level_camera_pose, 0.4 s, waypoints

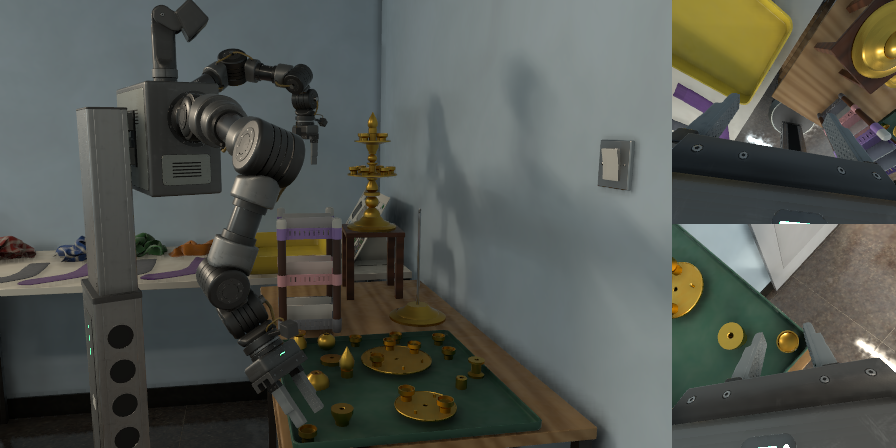R -50 485 938, 57 77 -29, -46 0 -89, 49. L -107 106 2026, 0 100 0, 51 0 -86, 110. Base. Camera 545, 0 16 99, 100 0 0
R487621484557577471454500411049 L473527756500600500551500414110 B500500500

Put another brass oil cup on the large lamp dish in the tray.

R488627484557577471454500411049
